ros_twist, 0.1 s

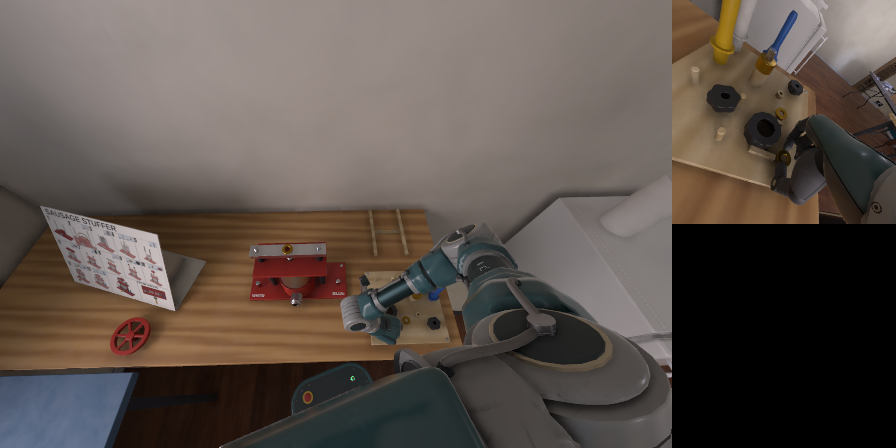R 219 -223 -2, 1 1 -100, -47 -88 -1, 10, tips 18 29 107, 18 63 108, 6 44 65, -9 41 58, -21 41 53. Base. Camera 120 -28 839, 53 -18 -83, -33 -94 0

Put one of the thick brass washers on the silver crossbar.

twist: {linear: {x: 0.015, y: 0.028, z: 0.087}, angular: {x: 0.05, y: -0.01, z: -0.17}}
gripper: {position: 0.000}
thumb: {thumb_x: 0.000, thumb_y: 0.000, thumb_z: 0.000}
index: {index_x: 0.000, index_y: 0.000, index_z: 0.000}
middle: {middle_x: 0.000, middle_y: 0.010, middle_z: -0.005}
ring: {ring_x: 0.000, ring_y: 0.000, ring_z: 0.000}
little: {little_x: 0.000, little_y: 0.000, little_z: 0.000}
cmd_vel: {linear: {x: 0.000, y: 0.000}, angular: {z: 0.00}}
